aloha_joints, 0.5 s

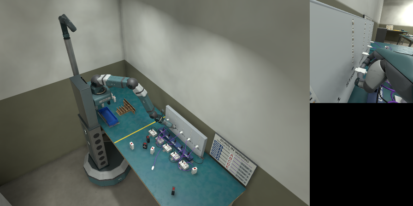R joints 55 76 79 -32 47, 502 -566 112, 62 -12 -77, -2 -99 14, 4, tips 16 33 107, 18 59 109, 6 45 62. Torso joints 819. Base. Camera -508 -1589 1617, 46 61 -65, 80 -60 1
[0.956, 1.318, 1.373, -0.557, 0.823, 0.04, 0.016, 0.033, 0.107, 0.018, 0.059, 0.109, 0.006, 0.045, 0.062, 0.819, 0.000, 0.000, 0.000]

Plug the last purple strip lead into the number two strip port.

[0.944, 1.337, 1.336, -0.551, 0.829, 0.00, 0.018, 0.048, 0.099, 0.021, 0.044, 0.100, 0.006, 0.045, 0.061, 0.819, 0.000, 0.000, 0.000]
